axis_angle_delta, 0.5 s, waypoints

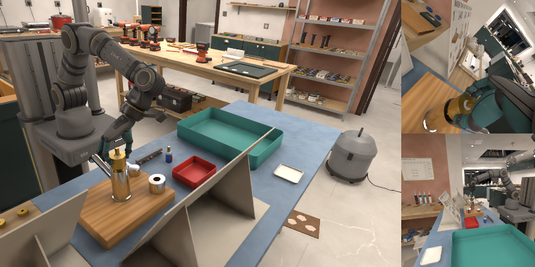R 494 -106 174, -1 0 -100, -26 -97 0, 32, tips 13 17 104, 21 62 105, 4 62 105. Base. Camera 991 -430 560, -51 72 -47, 79 61 6

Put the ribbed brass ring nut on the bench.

position: -0.1 0.0 0.4; rotation: 0.00 -0.01 1.00 65.8; gripper: 1.8; thumb: 0.0 1.5 -0.4; index: -0.1 -0.8 -0.2; middle: 0.1 -0.9 -0.3
